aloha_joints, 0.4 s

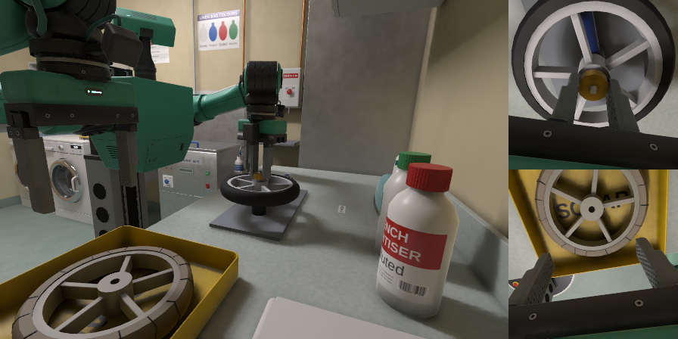R joints 106 88 -87 107 96 -107 24, 445 -551 159, 1 0 -100, -7 -100 0, 89. L joints 104 -13 -97 65 -74 87 -38, 552 -216 113, 0 0 -100, 91 -42 0, 29. Torso joints 584. Base. Camera 710 -753 248, -30 93 -22, 95 31 2
[1.819, -0.222, -1.687, 1.140, -1.285, 1.514, -0.661, 0.26, 1.854, 1.535, -1.527, 1.866, 1.675, -1.872, 0.420, 0.81, 0.584, 0.000, 0.000, 0.000]

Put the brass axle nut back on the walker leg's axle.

[1.777, -0.220, -1.636, 1.137, -1.346, 1.552, -1.473, 0.00, 1.854, 1.534, -1.527, 1.864, 1.675, -1.872, 0.419, 0.81, 0.584, 0.000, 0.000, 0.000]
